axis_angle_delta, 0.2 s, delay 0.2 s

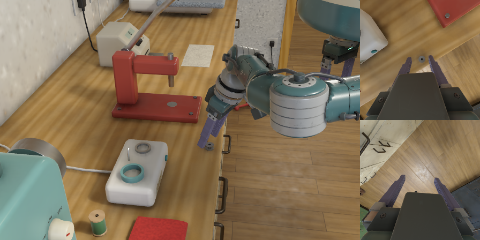R 292 44 98, 0 0 -100, 0 -100 0, 80. L 400 351 37, 31 10 -95, 30 -96 0, 46. Camera -171 843 572, 68 -49 -54, -59 -81 -2

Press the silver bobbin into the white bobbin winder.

right position: 0.0 0.0 0.0
left position: 0.2 -0.5 -1.7; rotation: -0.95 -0.25 -0.17 0.1
